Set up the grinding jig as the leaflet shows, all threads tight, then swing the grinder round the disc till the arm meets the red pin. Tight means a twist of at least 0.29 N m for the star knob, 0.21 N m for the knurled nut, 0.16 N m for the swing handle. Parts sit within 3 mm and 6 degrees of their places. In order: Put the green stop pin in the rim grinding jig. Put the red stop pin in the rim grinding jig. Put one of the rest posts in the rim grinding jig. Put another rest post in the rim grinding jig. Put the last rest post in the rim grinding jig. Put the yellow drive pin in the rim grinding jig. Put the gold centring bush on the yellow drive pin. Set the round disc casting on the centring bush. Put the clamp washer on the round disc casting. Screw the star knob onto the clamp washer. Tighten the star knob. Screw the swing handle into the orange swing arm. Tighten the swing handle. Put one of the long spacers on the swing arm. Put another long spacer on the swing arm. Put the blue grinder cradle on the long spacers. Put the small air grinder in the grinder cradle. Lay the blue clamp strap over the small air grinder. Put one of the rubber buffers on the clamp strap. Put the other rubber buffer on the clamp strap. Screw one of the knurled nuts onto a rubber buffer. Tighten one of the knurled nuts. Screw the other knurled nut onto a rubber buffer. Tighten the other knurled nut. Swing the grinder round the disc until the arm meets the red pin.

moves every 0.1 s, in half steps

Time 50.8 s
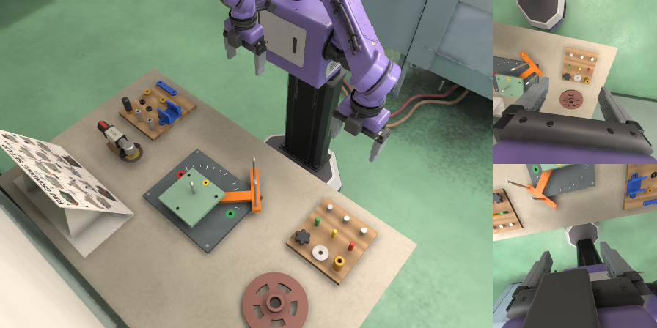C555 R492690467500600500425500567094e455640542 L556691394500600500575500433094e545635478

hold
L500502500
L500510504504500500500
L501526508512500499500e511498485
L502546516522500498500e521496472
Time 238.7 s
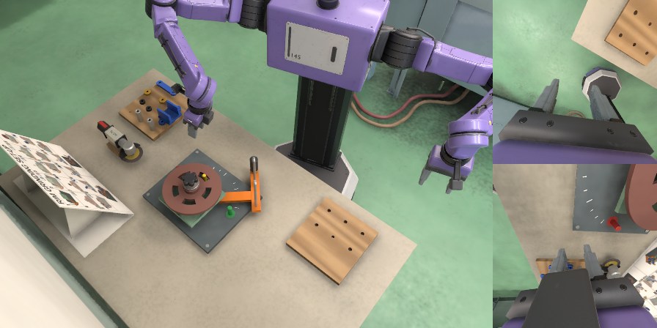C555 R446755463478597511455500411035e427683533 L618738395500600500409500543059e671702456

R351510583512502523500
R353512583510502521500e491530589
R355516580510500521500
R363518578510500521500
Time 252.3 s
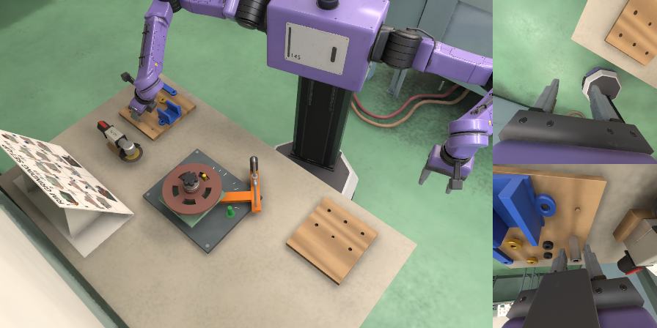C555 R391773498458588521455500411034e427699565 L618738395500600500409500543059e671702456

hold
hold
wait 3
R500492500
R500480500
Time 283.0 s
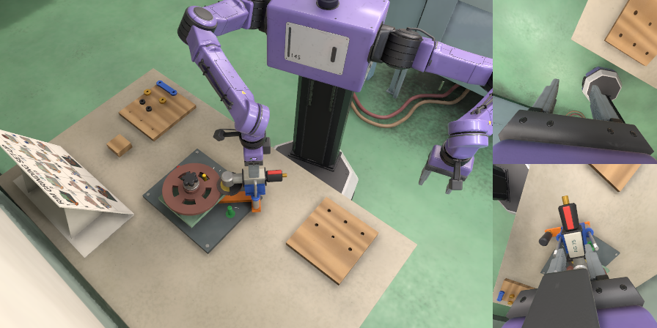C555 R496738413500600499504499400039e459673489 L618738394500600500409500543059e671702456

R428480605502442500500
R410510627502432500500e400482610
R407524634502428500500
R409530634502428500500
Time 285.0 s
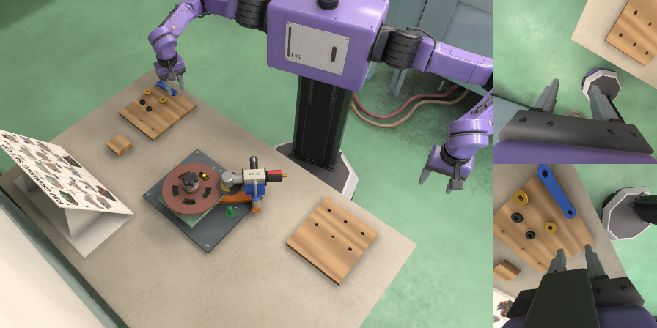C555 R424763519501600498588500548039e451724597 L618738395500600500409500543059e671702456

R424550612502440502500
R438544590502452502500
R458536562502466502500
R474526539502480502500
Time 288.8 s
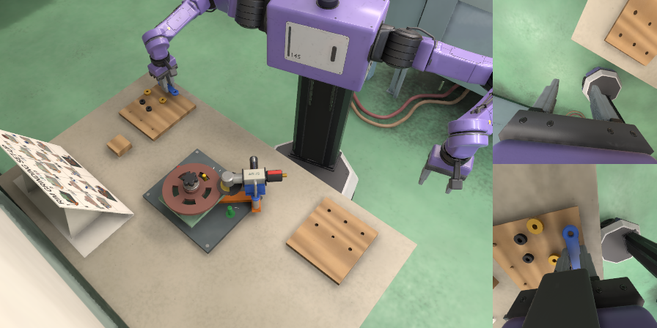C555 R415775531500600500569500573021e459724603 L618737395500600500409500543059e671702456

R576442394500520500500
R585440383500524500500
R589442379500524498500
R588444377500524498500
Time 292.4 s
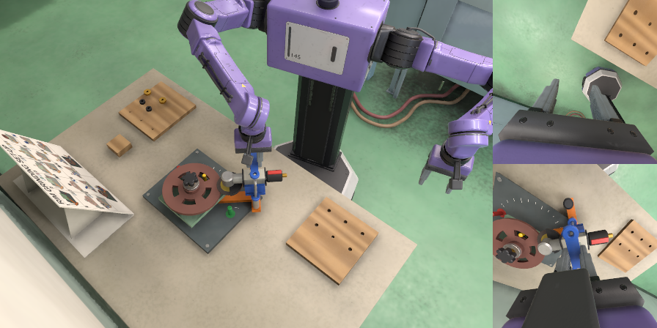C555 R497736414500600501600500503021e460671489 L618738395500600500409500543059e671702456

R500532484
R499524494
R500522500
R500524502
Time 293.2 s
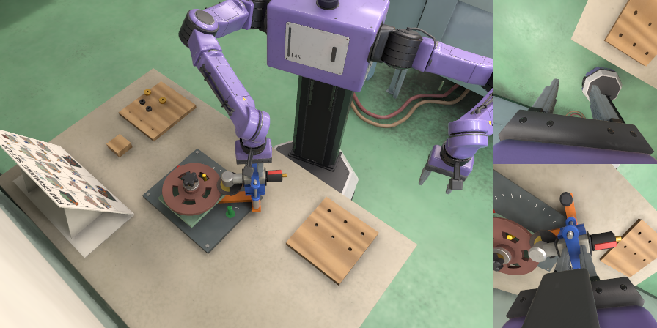C555 R497745412500600500600500503021e460676487 L618738394500600500409500543059e671702456

hold
hold
hold
hold
R498502500500500500510
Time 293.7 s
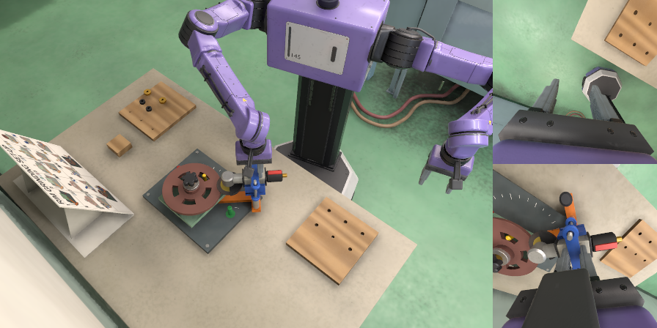C555 R497746412500600500600500503021e460677486 L618738395500600500409500543059e671702456

R498502500500500500503
R498490502
R498466502
R482446520
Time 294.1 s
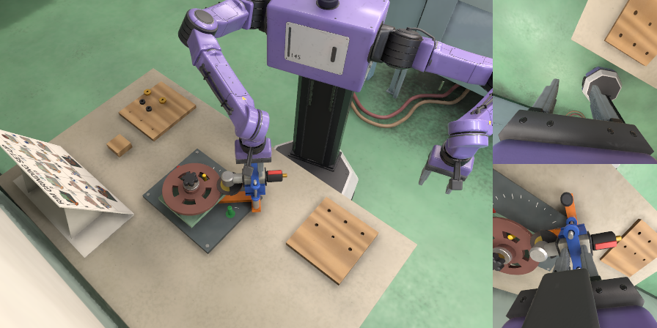C555 R496743412500600500600500503024e460676487 L618738394500600500409500543059e671702456

R454436547502500502500
R421446578504500502500
R397464602508500501500
R383486616508500499500
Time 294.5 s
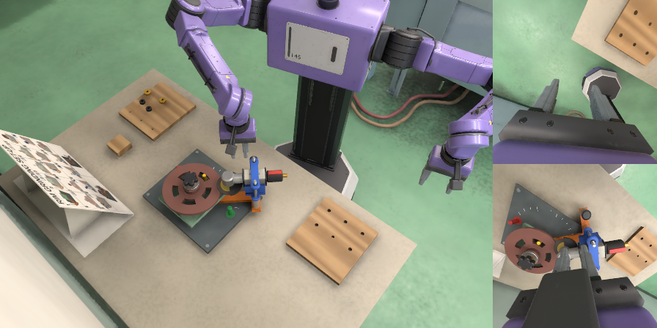C555 R486735422499600501600501503024e451670497 L618738394500600500409500543059e671702456

R377500622510500499500
R377510622510498499500
R379518622510498501500
R379524622510498501500
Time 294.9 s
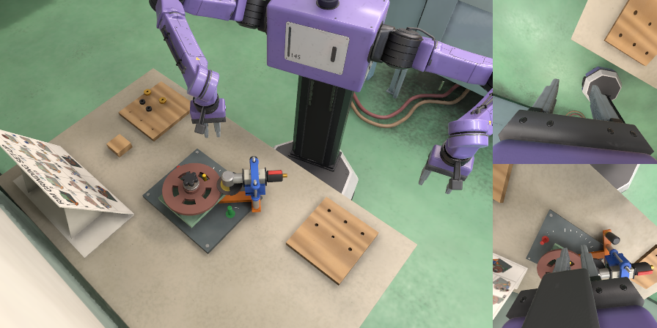C555 R463736445500600506600500504024e437669518 L618738395500600500409500543059e671702456

R379530620510500501500
R379532620510500501500
R381536620510500501500
R381540620508498501500
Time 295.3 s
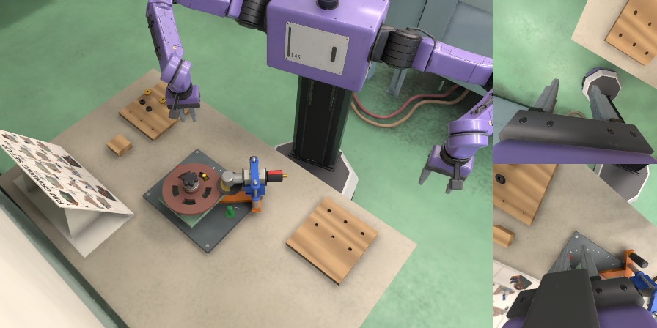C555 R443742465500599510600500504024e429675539 L618738395500600500409500543059e671702456

R381544620508498501500
R381548618510498501500
R383552618510500503500
R385556616510498503500
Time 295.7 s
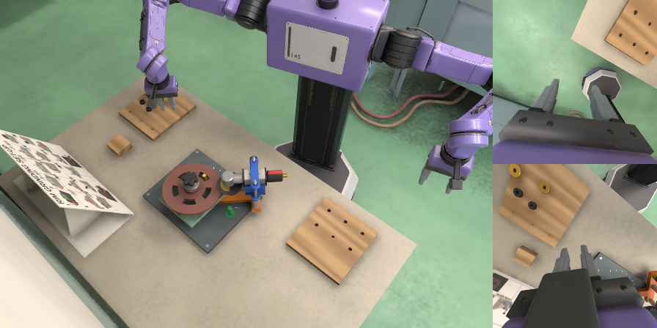C555 R423750485500599514600500505024e427687559 L618738395500600500409500543059e671702456

R388562613510498503500
R390570609e519630572
R396580607510500501500
R407582595
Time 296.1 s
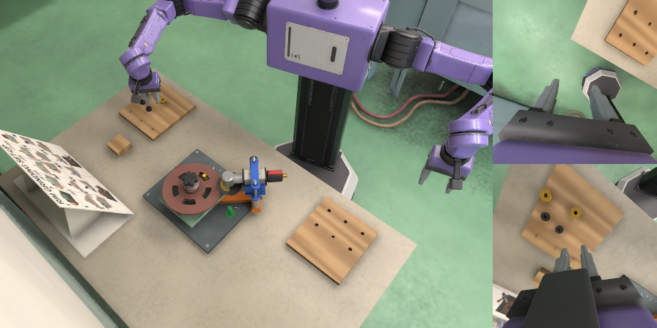C555 R405761503500598518600499505024e429708572 L618738395500600500409500543059e671702456

R429578575508500501500
R454564547
R476546524
R491528509
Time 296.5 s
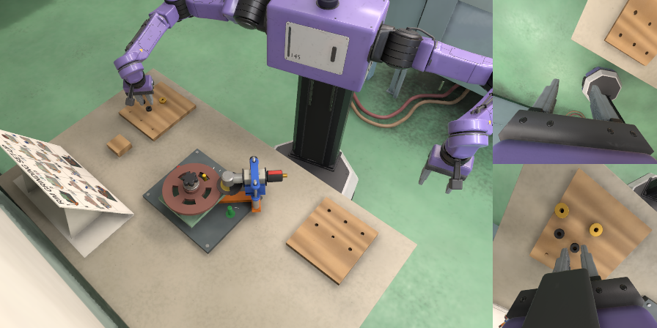C555 R398772511500598520600499506024e432714576 L618738395500600500409500543059e671702456

hold
R500504502
R498500502500500502500
hold
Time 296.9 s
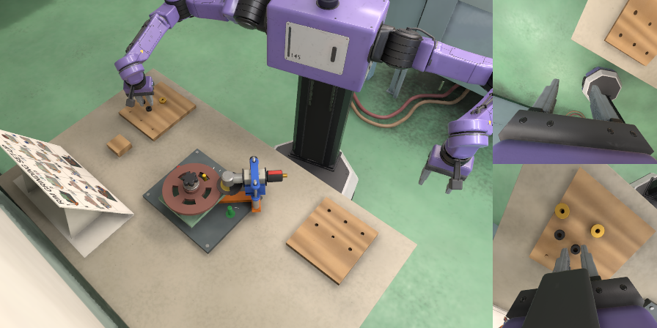C555 R398773511499598520600500506024e432715576 L618738395500600500409500543059e671702456

R500500500
hold
hold
R500508500500500500510
R500514500
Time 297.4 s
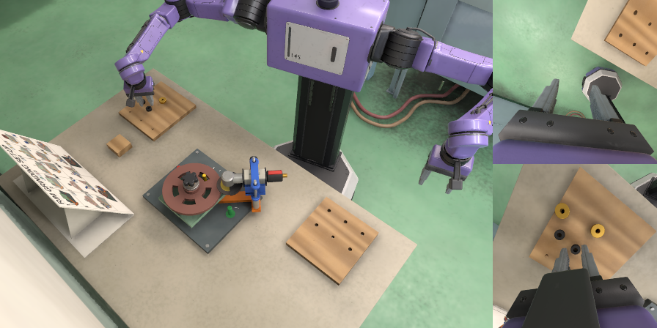C555 R398773511499598521600500506027e432715576 L618738395500600500409500543059e671702456

R498522502
R498524500
R498530500
R500530500
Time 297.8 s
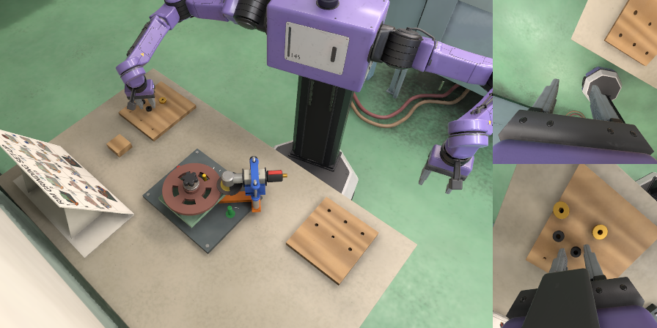C555 R397777511499598521600500506034e432715576 L618738395500600500409500543059e671702456

R500524500
hold
hold
hold
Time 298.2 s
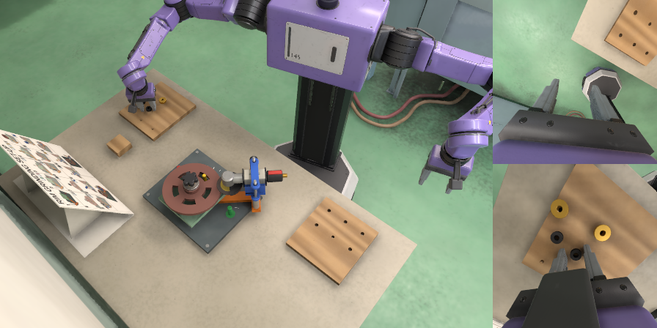C555 R397780511499598521600500506034e432715576 L618738395500600500409500543059e671702456

R500500500500500500497
hold
R500500500500500500497
hold
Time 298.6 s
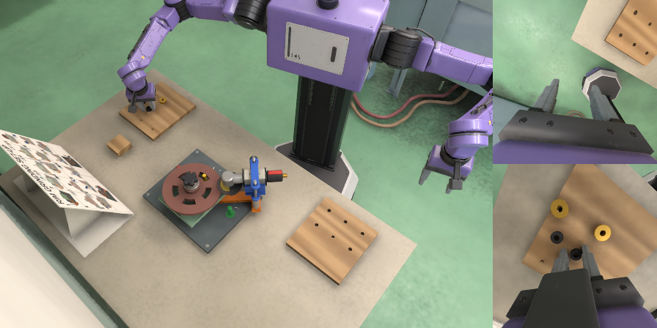C555 R397780511499598521600500506029e432715576 L618738395500600500409500543059e671702456

R500500500500500500497
hold
R500500500500500500497
hold
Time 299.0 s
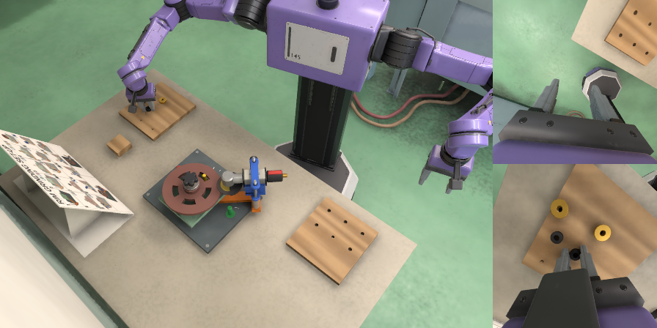C555 R397780511499598521600500506023e432715576 L618738395500600500409500543059e671702456

R500500500500500500497
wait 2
R500498500500500500497
R502496500
R506486495
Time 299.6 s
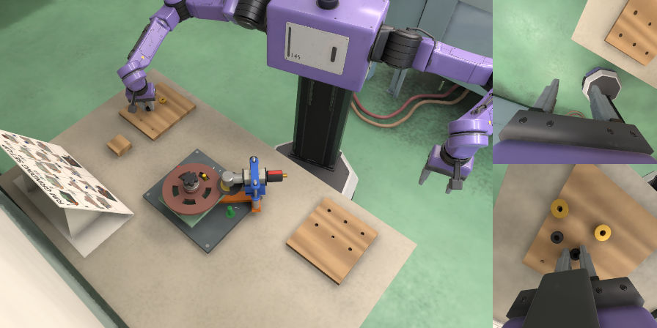C555 R397780511499598521600500506020e432715576 L618738395500600500409500543059e671702456

R513472489
R533458471
R556448452
R582440430
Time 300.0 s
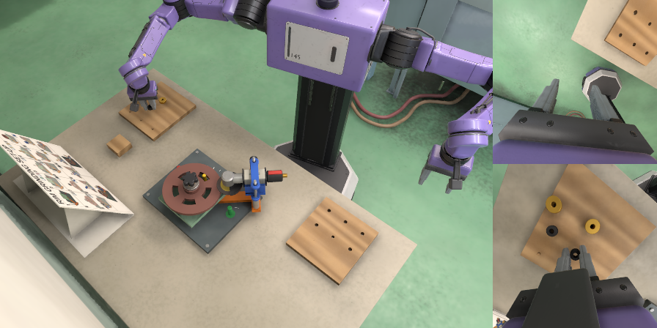C555 R402774507499598521600500506020e431713574 L618737395500600500409500543059e671702456

R596436414
R607434405e472376422
R611436403
R615438400
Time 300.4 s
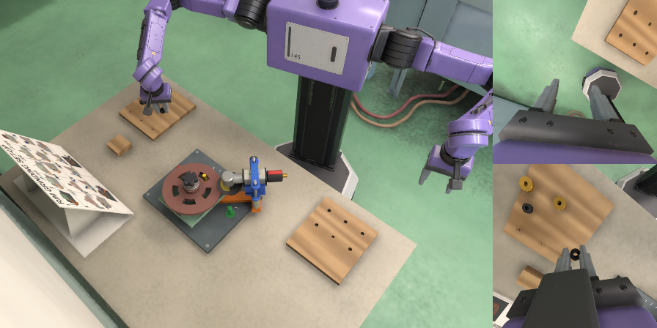C555 R418763492498598521600501506020e426694563 L618738395500600500409500543059e671702456

R615440398
R615442398
R617444398
R617444398
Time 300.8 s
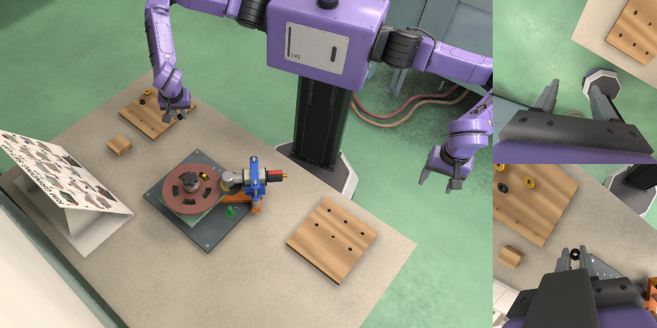C555 R437753475498598521600501506020e427680544 L618738395500600500409500543059e671702456

R617444398
R617444398
R616446396
R616448396
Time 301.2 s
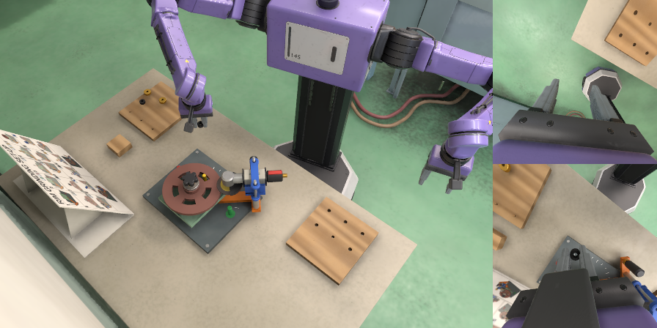C555 R457744458498598521600501506020e433671525 L618738395500600500409500543059e671702456

R616450396
R618450396
R618452396
R617456398
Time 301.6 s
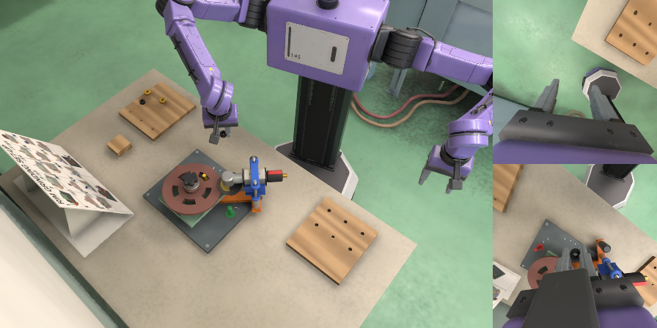C555 R476736441498598522600501506020e445667506 L618738395500600500409500543059e671702456

R611462403
R594472416
R574482435
R548494457
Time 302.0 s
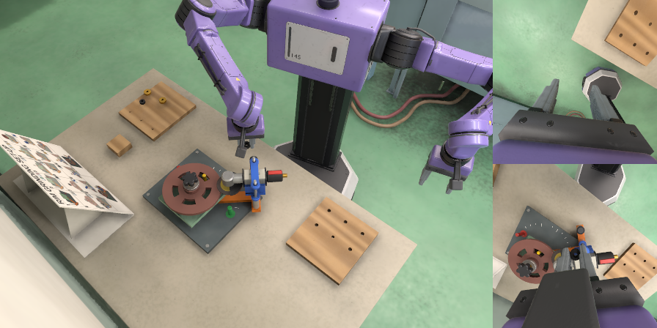C555 R493730427498598522600501506020e460667491 L618738394500600500409500543059e671702456

R526502475
hold
R502502496
hold
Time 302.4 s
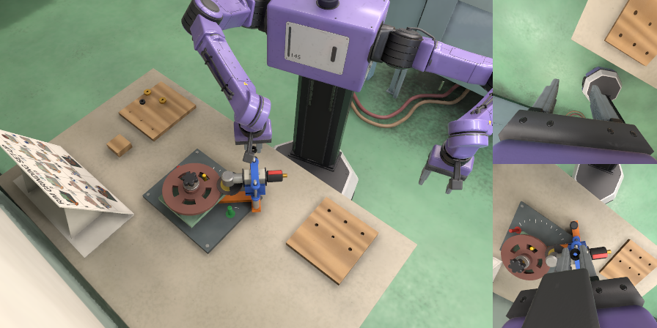C555 R496730423499598521600500506020e464668489 L618738395500600500409500543059e671702456

hold
hold
R500500500
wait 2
R500514500
R500530500
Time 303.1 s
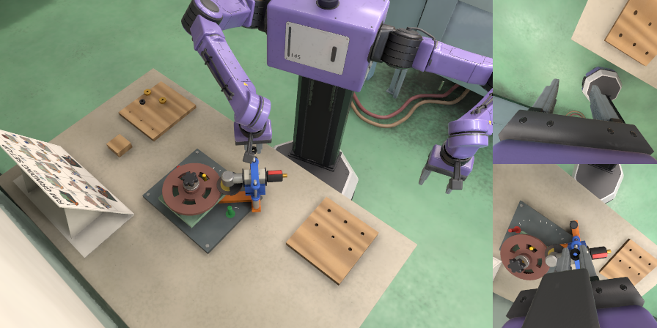C555 R496731423499598521600500506020e464668489 L618738395500600500409500543059e671702456

R500542500
R500542500
R500534500
R500526500
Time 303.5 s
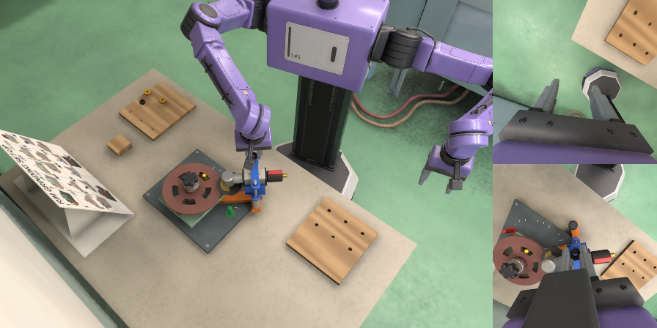C555 R496738423499598521600500506020e463671487 L618738394500600500409500543059e671702456

R500524500
R500526500
R500524500
R500518500
